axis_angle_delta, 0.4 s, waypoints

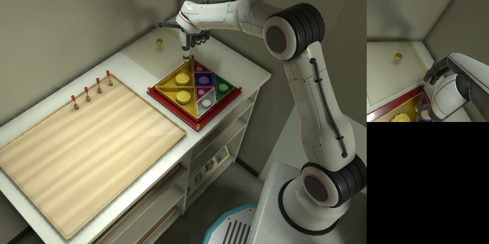R 613 -466 111, -2 1 -100, 24 -97 -1, 66, tips 22 23 177, 34 108 178, 9 112 178, -14 57 94, -30 55 85. Base. Camera 277 496 1044, 19 -55 -81, -92 -38 4

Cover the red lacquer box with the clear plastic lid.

position: 10.9 -4.0 -0.3; rotation: -0.13 -0.14 0.98 5.4; gripper: 5.0; thumb: 0.0 0.6 0.0; index: 0.0 -0.8 0.0; middle: 0.1 -1.0 0.0; ring: 0.0 0.0 0.0; little: 0.0 0.0 0.0
